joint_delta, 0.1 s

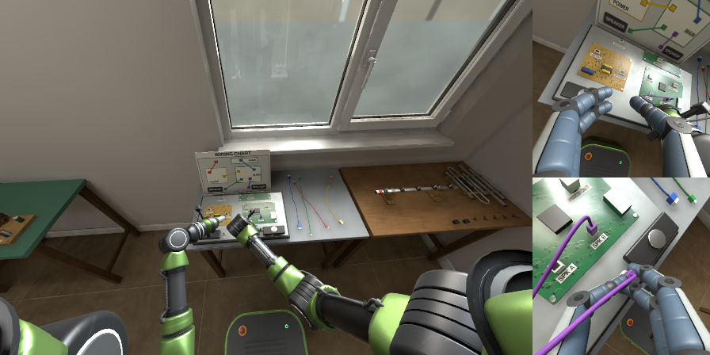R joints -39 14 77 -20 -64 165, 526 13 810, 15 -51 -85, -67 -68 28, 0, tips 0 3 139, 12 17 150, -12 -2 142. L joints 10 -14 124 52 -72 84, 512 191 955, 62 -5 -78, 21 -95 23, 23, tips 0 20 145, 12 -20 147, -12 -20 147. Torso joints 664. Base. Camera 111 -5 1668, 67 -5 -74, -7 -100 0

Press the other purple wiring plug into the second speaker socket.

R500501495501504502500t500517489i500466482m500488493 L500501500500500500499t500500500i500500500m500500500 B500500500
